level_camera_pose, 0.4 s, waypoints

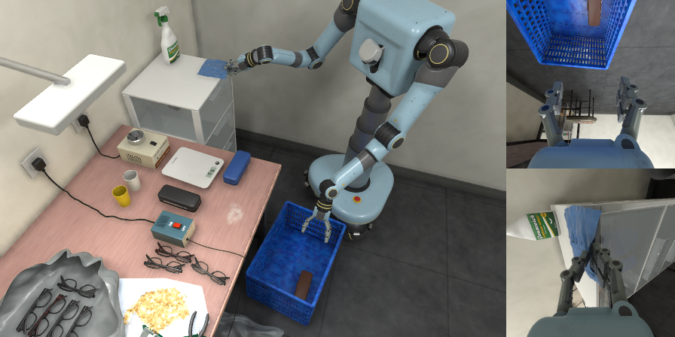R -138 946 1479, -80 52 29, 49 86 -18, 2. L 259 1337 782, -20 88 -43, 91 1 -41, 88. Camera 1840, -1 75 66, 100 1 0
R465737620420552529549586482002 L565834446480588457591501459088

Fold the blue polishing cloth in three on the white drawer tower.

R464734620438575523570566475000
